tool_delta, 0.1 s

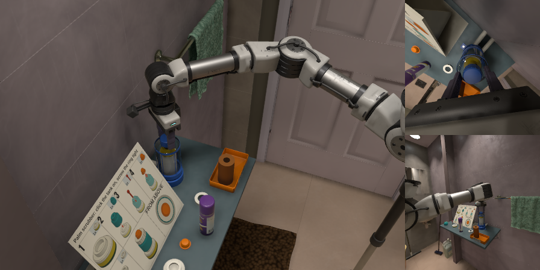R -107 857 813, 1 100 -1, -51 2 86, 51. Camera 1037, 0 72 70, 100 0 0

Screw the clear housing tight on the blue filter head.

R500500500500499447500
